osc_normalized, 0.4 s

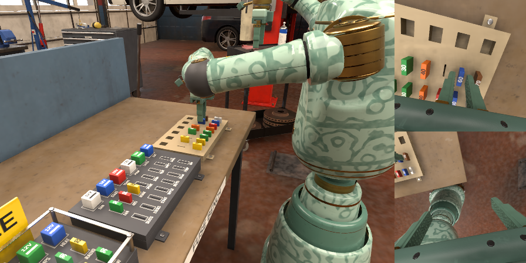R 331 -242 300, 0 0 -100, 0 -100 0, 110. L 486 -16 51, 0 0 -100, 0 -100 0, 20. Base. Camera 172 838 427, 33 -84 -43, -93 -36 -1

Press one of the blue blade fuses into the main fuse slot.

[0.000, 0.000, 0.000, 0.000, 0.000, 0.000, -1.00, -0.002, -0.002, -0.052, 0.000, 0.000, 0.000, 0.64, 0.000, 0.000, 0.000]
